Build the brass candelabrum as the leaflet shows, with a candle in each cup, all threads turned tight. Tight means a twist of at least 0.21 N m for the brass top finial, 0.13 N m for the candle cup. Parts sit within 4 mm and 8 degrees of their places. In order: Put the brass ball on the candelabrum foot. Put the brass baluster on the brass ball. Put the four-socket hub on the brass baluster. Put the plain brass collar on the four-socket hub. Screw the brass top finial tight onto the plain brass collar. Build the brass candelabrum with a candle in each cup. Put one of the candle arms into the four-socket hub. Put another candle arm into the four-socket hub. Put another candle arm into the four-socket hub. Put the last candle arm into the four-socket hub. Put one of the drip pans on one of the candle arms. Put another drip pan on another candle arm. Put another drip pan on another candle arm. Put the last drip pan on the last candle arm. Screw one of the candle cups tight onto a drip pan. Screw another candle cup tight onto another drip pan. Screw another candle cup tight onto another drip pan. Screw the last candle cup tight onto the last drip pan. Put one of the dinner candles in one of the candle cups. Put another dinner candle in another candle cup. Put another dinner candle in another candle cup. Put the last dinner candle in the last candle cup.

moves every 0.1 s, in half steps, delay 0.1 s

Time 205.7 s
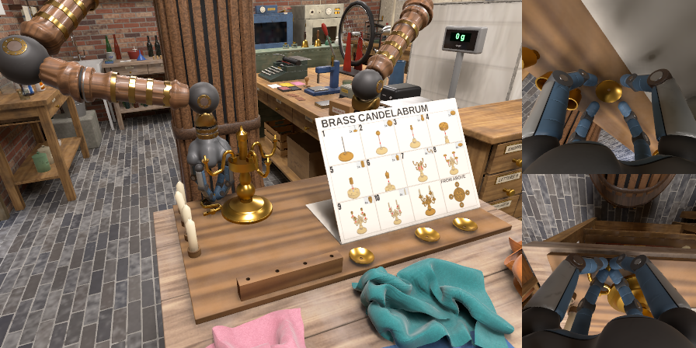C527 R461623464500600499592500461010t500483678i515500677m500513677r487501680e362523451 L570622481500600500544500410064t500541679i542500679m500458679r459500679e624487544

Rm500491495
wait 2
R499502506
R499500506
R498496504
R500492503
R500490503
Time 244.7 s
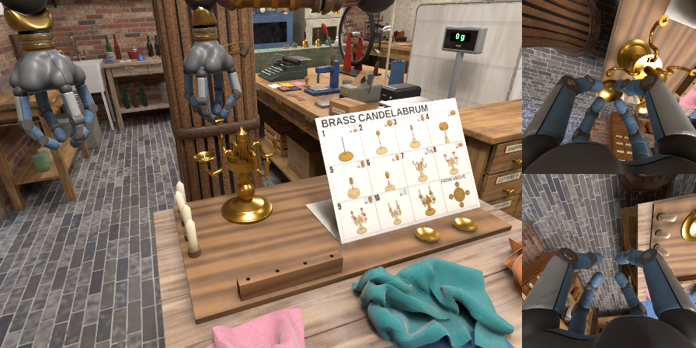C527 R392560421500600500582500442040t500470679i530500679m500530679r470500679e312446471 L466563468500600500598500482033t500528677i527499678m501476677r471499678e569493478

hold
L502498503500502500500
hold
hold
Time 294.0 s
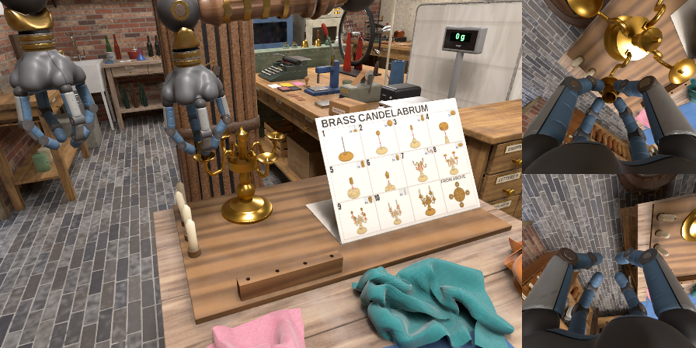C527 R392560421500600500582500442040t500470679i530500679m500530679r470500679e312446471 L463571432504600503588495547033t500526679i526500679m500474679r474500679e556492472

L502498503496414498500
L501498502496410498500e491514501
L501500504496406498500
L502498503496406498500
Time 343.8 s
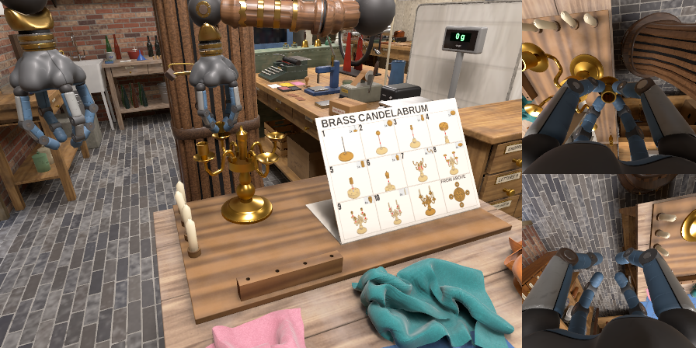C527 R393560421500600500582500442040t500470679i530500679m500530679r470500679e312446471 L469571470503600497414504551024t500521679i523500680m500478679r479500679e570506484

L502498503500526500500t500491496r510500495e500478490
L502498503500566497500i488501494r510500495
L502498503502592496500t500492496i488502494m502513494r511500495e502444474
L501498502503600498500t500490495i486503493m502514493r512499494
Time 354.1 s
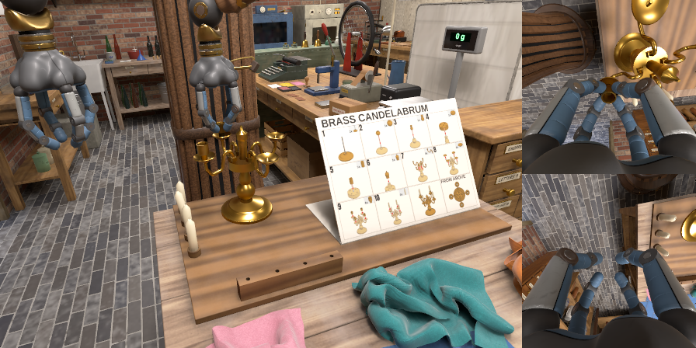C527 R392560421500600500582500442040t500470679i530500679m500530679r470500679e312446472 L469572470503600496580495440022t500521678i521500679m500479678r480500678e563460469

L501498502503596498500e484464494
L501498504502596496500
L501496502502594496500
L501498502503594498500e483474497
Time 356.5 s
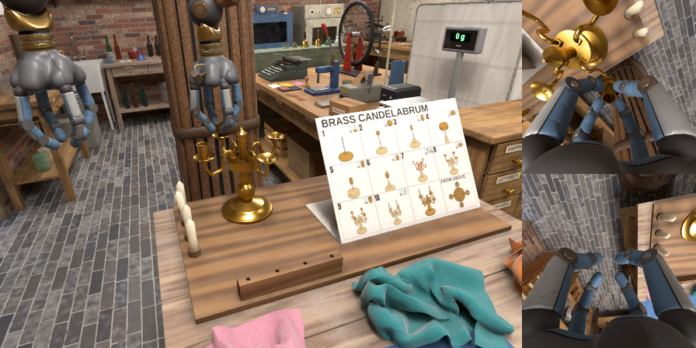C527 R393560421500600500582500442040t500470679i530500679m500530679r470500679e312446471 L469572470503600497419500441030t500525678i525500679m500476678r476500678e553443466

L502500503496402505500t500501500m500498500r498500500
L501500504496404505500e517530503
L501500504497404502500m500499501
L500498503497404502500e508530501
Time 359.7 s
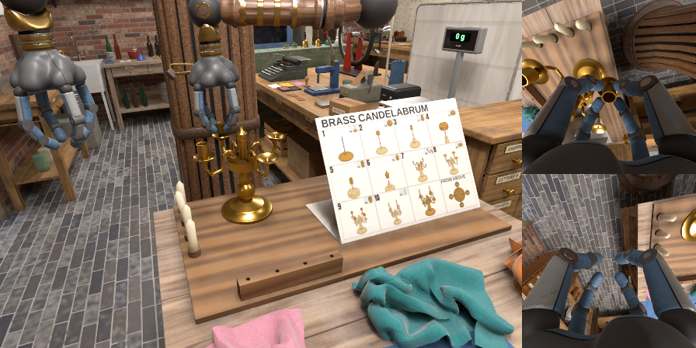C527 R392560421500600500582500442040t500470679i530500679m500530679r470500679e312446471 L469572470503600497425504566033t500526678i526500679m500474679r474500678e571502482

Lt500496500r505500500
Lt500494499i499500499m500506499r506500499
Lt500499499m500501499r506500499
Lt500496498i493500496m500507496r506500497
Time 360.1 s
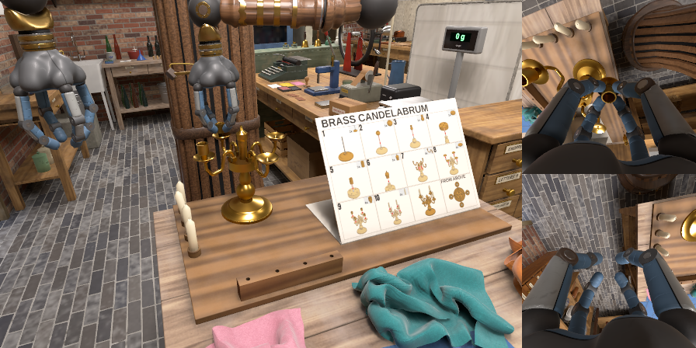C527 R392560421500600500582500442040t500470679i530500679m500530679r470500679e312446471 L469572470503600497425504566024t500522679i523500680m500478680r478500679e571502482

Lt500490494i481500491m500517490r515500491
Lt500485492i476500487m500523487r520500488
L502498503502524499500i478500488e500480490
L502498503502564499500
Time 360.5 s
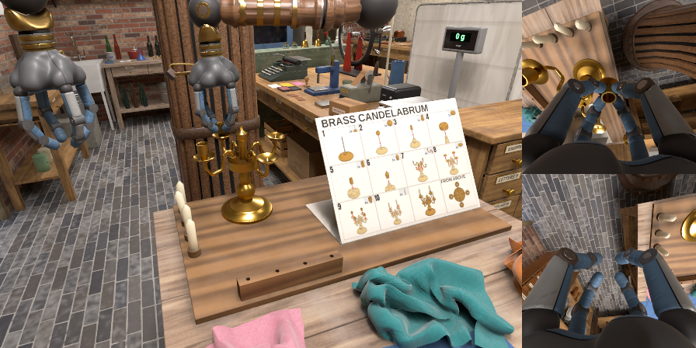C527 R393560421500600500582500442040t500470679i530500679m500530679r470500679e312446471 L469572470503600497426504567021t500520678i521500679m500480679r480500678e571502482

L500498503503592498500t500486492i477500487m501523487r521499487e498446477
L501498504502602496500t500484491i475500486m501525486r523499486
L502498503502602496500t500482489i472500483m501528483r526500483e494442477
L502498503505600497500t500481489i471500482m501529482r527500483
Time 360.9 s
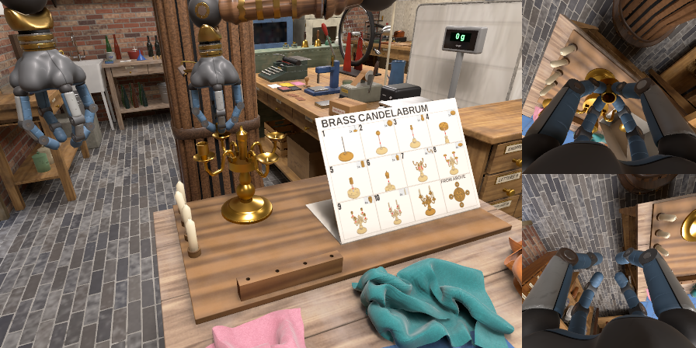C527 R392560421500600500582500442040t500470679i530500679m500530679r470500679e312446471 L469572470503600496486504599021t500520678i521500679m500480679r480500678e570492478

L502496503505598497500e492448481
L502498503503596498500
L501498502503596498500e490454485
L500498503503596498500
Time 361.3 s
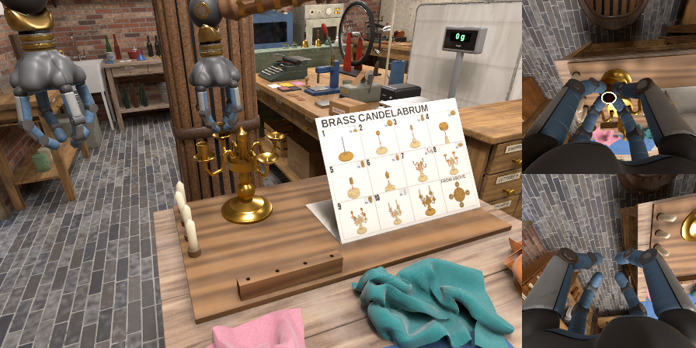C527 R392560421500600500582500442040t500470679i530500679m500530679r470500679e312446471 L469572470503600497557501582021t500520678i520500678m500480679r480500678e569481474

L500498503502596496500e487452485
L502498503502598496500
L502496503502598496500
L502498503503596498500e486458490
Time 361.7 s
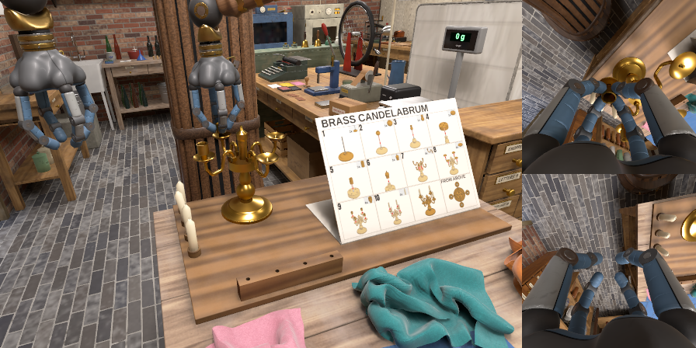C527 R392560421500600500582500442040t500470679i530500679m500530679r470500679e312446471 L469572470503600496598498521021t500520678i520500678m500480679r480500678e566471471

L501498502503596498500
L501496502502598496500
L501498502502598496500e481464491
L502498503502596496500
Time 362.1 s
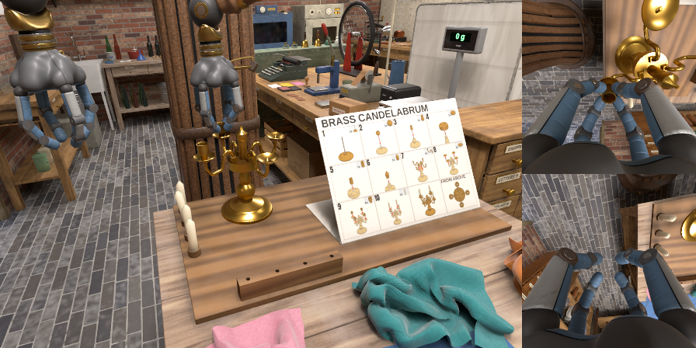C527 R393560421500600500582500442040t500470679i530500679m500530679r470500679e312446471 L469572470503600496586496450021t500520678i520500678m500480679r480501678e564462469

L501498502502596496500e485464493
L501498502502598496500
L501498502502598496500t500484490i475500485m502526484r524499485e481466494
L500498503503598498500t500482489i473502484m504527483r526497483
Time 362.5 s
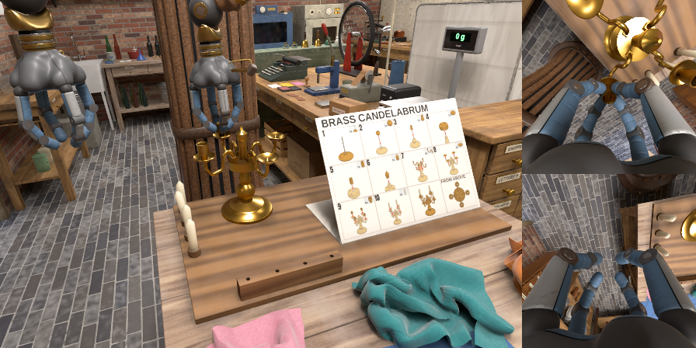C527 R392560421500600500582500442040t500470679i530500679m500530679r470500679e312446471 L469572470503600497530496405021t500520678i520498678m497480679r480502678e560455468

L500498503503596498500t500483491i475504486m506526485r525495485e485470496
L500498503502568499500t500487493i479508489m509521488r520491489
L500498503500530500500t500486493i479511488m512523487r521489488
Lt500484490i476513485m514526484r524488485
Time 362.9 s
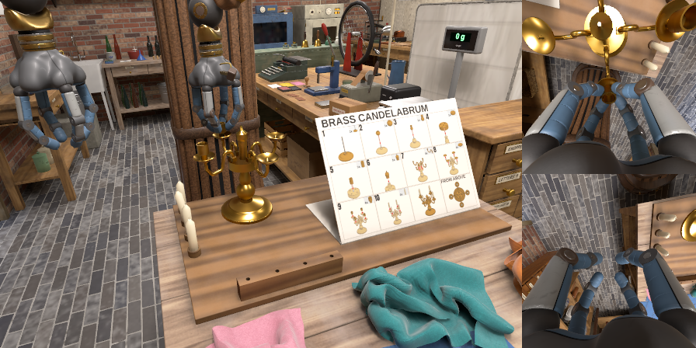C527 R393560421500600500582500442040t500470679i530500679m500530679r470500679e312446471 L469572470503600497473498404020t500520678i519493678m493480678r481506678e556448467

Lt500482489i473514483m514528482r527487483
Lr527486483
Li472515482m515529482
Li473516482r526486482
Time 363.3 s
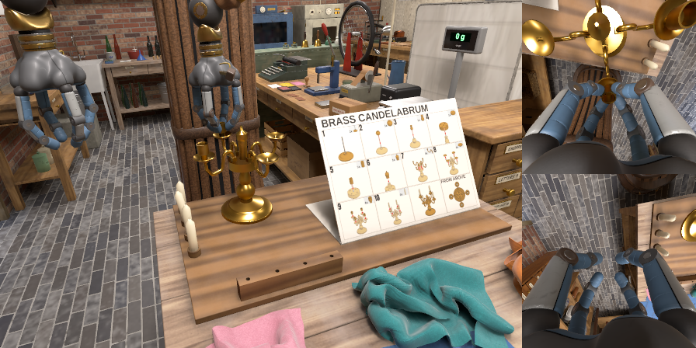C527 R393560421500600500582500442040t500470679i530500679m500530679r470500679e312446471 L469572470503600497472498404020t500520678i519494678m494480678r481505678e556448467

Lt499483490i473511483m510528483r525491484
Lt500492496i488504494m504512494r511496494
Lt500501500i499498500m499500500r500501500
Li501499500m500499500r499501500
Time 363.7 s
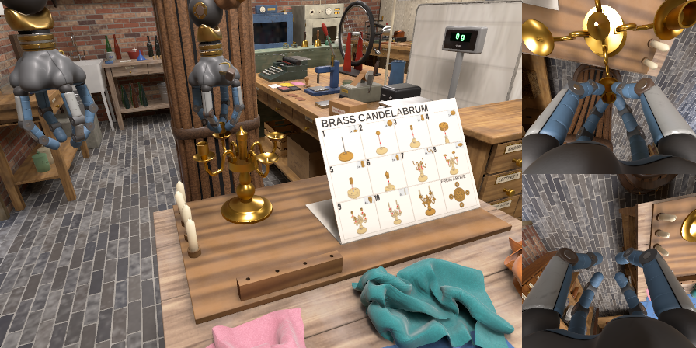C527 R392560421500600500582500442040t500470679i530500679m500530679r470500679e312446471 L469572470503600497472498404021t500520678i520495679m493480678r480504678e556448467

Lt500502500i501500500m501498500r499500500
Lt500502499i502500499m502498499r499500499
Lt500503499i503500499m501497499r497500499
hold
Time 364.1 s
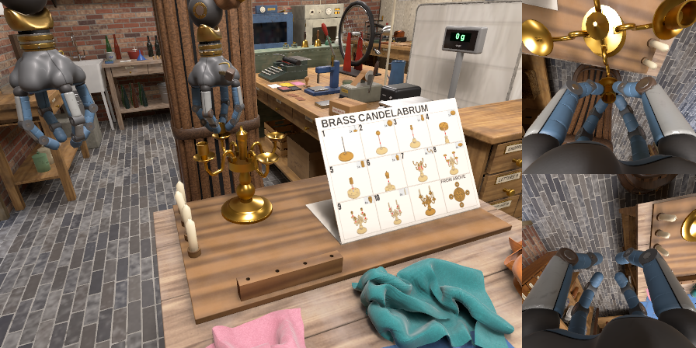C527 R392560421500600500582500442040t500470679i530500679m500530679r470500679e312446471 L469572470503600497472498404026t500523678i522494679m494477678r478505678e556448467

Lt500501500
Lt500501501i502502501m502498501r498498501
Li502504501m504498501r498497501
Lt500501501i502505501m505499501r498496501
Lm504499500
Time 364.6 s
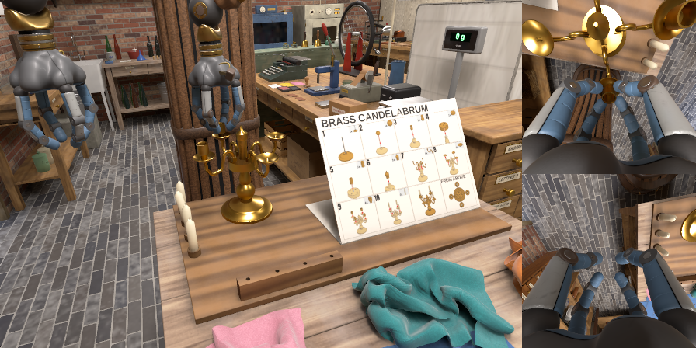C527 R392560421500600500582500442040t500470679i530500679m500530679r470500679e312446471 L469572470503600497472498404031t500525678i525496679m496475679r475503678e557448467

Li501502500
Lr500499500
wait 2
Lt500496500i496501500m501503500r503500500
L501498504t500495500i495501500m500504500r504500500
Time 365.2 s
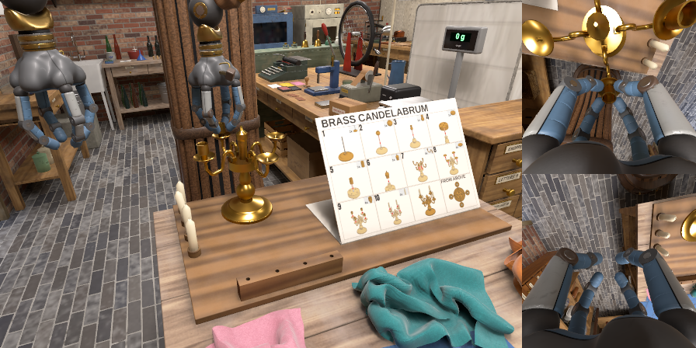C527 R392560421500600500582500442040t500470679i530500679m500530679r470500679e312446471 L469572470503600497472498404033t500526679i526499679m500474679r474500679e557448467

Lt500495500m500504500r504500500
Lt500495500i495500500m500505500r505500500
Lt500500499i494500500m500505500r505500500
Lt500494497i492500496m500508496r507500496
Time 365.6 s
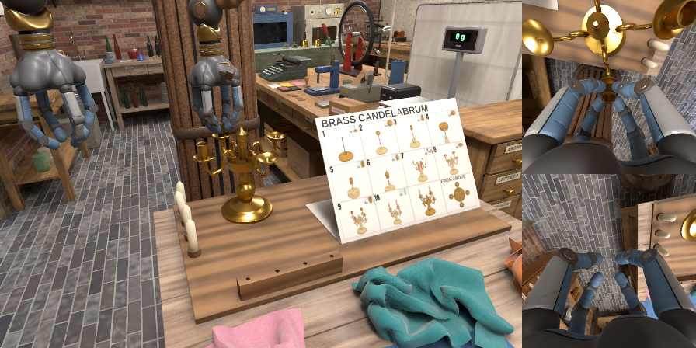C527 R392560421500600500582500442040t500470679i530500679m500530679r470500679e312446471 L469572470503600497472498404025t500521680i522500680m500477679r477500679e557448467

Lt500487492i482500489m500518489r518500489
Lt500480488i473500481m500527482r527499482
Lt500480489i472500482r527499483
Lt500481489i473500483
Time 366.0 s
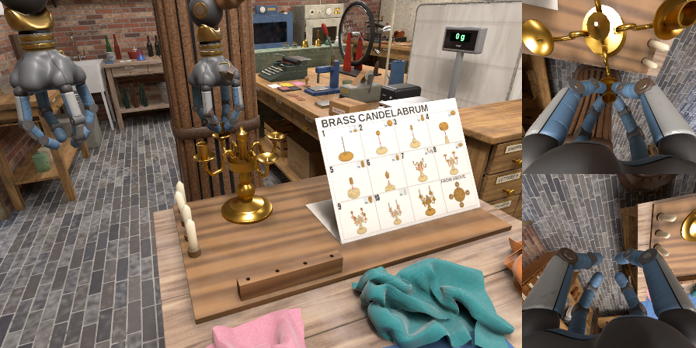C527 R393560421500600500582500442040t500470679i530500679m500530679r470500679e312446471 L469572470503600497472498404021t500520678i520500678m500480678r479501678e557448467

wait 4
L501498504500504500500
L501498504500514500500
L501498504500524500500
L501498504500528500500
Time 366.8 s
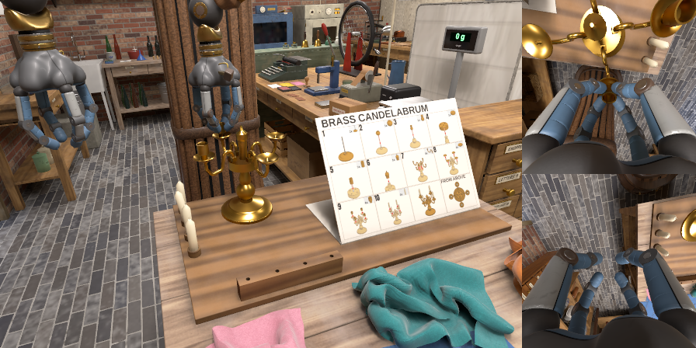C527 R393560421500600500582500442040t500470679i530500679m500530679r470500679e312446471 L469572470503600497466498406021t500520678i520500678m499479678r479501678e556448467

L501498504500526500500e494490499
L501498504500516500500i474503483m503526484r527497483
hold
L498498504m505526484r527495483
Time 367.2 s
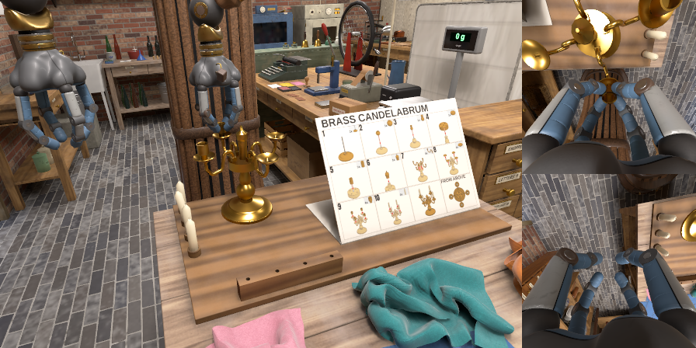C527 R392560421500600500582500442040t500470679i530500679m500530679r470500679e312446471 L469572470503600496453498412021t500520678i519498678m497479678r479503678e556446467

hold
hold
Li474505483r527494483
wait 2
L499498506500520500500t500479488i472505481m505528482r529493481
L499498506502536499500t500478486i470505479m506530480r531493479
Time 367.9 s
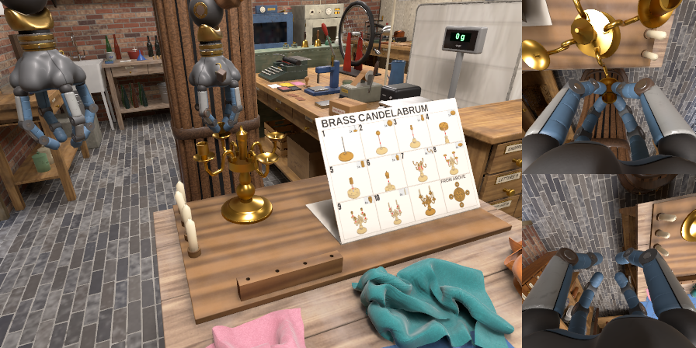C527 R393560421500600500582500442040t500470679i530500679m500530679r470500679e312446471 L469572470503600497452498413021t500520678i519499678m498479678r479503678e555446467

L500498503502528499500i469506479
Lr531492479
hold
L499498506498502501500i469509479m508531480r531491480
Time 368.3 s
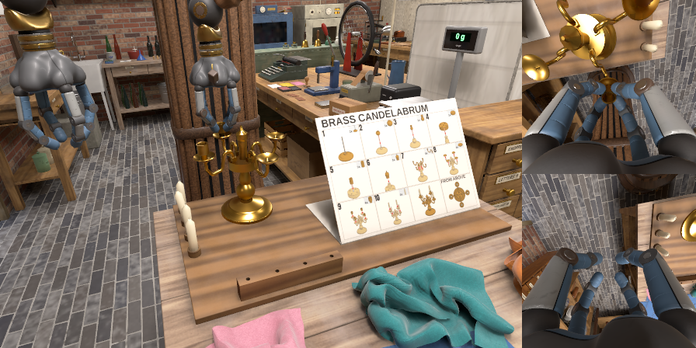C527 R392560421500600500582500442040t500470679i530500679m500530679r470500679e312446471 L469572470503600497439500421020t500519678i520498678m497480678r480503677e555445467

hold
Li469510478r531490479
L500498503
hold
Lt499483491i476504485m507524486r524496486
Lt500494497i491502496m503509496r509497496
Lt500501500i500499500m500499500r499500500
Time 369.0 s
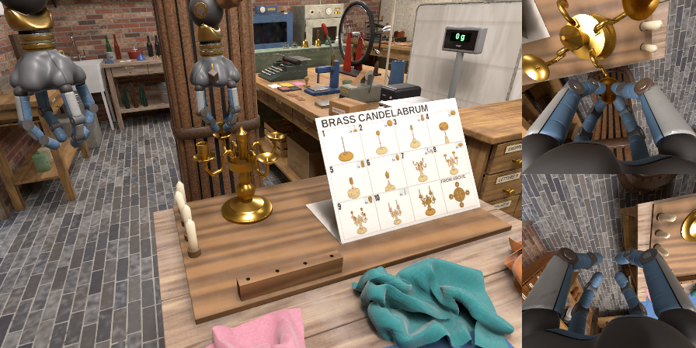C527 R392560421500600500582500442040t500470679i530500679m500530679r470500679e312446471 L469572470503600497439499421020t500519678i520499678m497480678r480503678e555445467

Lt500501500i501500500
Lt500502499i502500499m501499499r498499499
Lt500502499i502501499m501498499r498499499
Lt500505500i506501500m501495500r495499500
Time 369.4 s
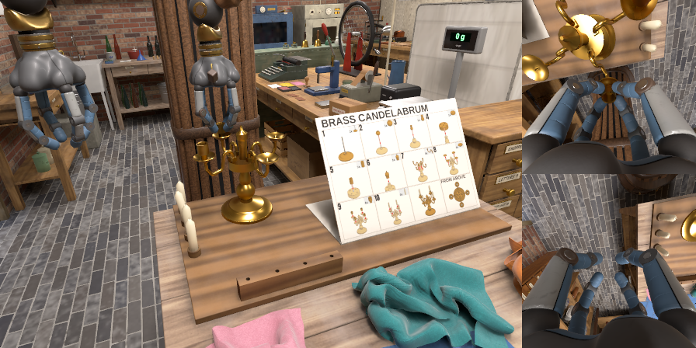C527 R392560421500600500582500442040t500470679i530500679m500530679r470500679e312446471 L469572470503600497438499421025t500522678i522498679m497477678r478504678e555445467

Lt500506501i506501501m502494501r494498501
Li505501501m502496501r496498501
Lm502498501r498498501
Li501501500
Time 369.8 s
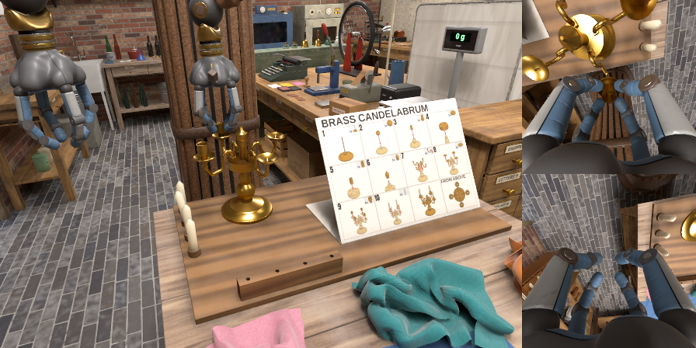C527 R392560421500600500582500442040t500470679i530500679m500530679r470500679e312446471 L469572470503600497438499421036t500528679i528499679m499472678r472502678e555445467

hold
L501498504
hold
L502492503
L501464504e503472505
L505440507500496500500r500499500e505452511
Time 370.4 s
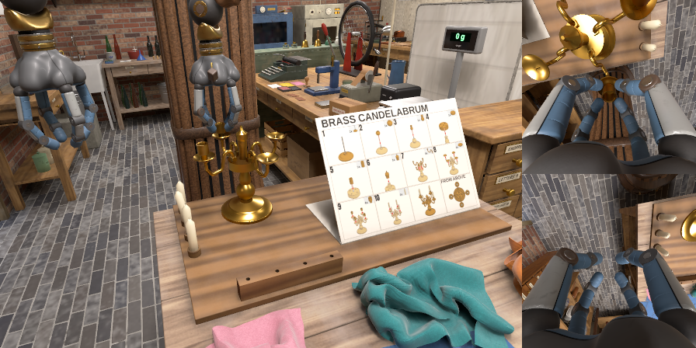C527 R392560421500600500582500442040t500470679i530500679m500530679r470500679e312446471 L469570470503600497438499421037t500528679i528500679m500472679r472501679e555445467

L531444513500478500500
L561466518498456501500
L587494522500440503500
L600516525500430503500e591510543
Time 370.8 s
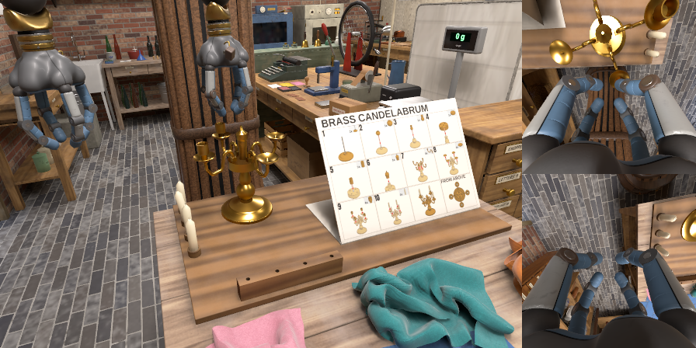C527 R392560421500600500582500442040t500470679i530500679m500530679r470500679e312446471 L478560473503600496458498409037t500528679i528500679m500472679r472500679e563436471

L603526525500428503500e589514547
L600528525500428503500
L599526526500428503500
L602526527498428501500
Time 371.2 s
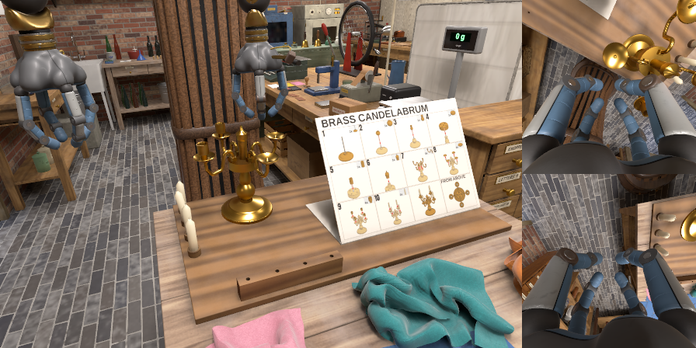C527 R393560421500600500582500442040t500470679i530500679m500530679r470500679e312446471 L500566477502600497512497401037t500528679i528500679m500472679r472500679e584439483

L602524527498428501500e587522578
L602526527500428500500e583522584
L602526527500428500500e581522592
L603526525498428501500e576524601
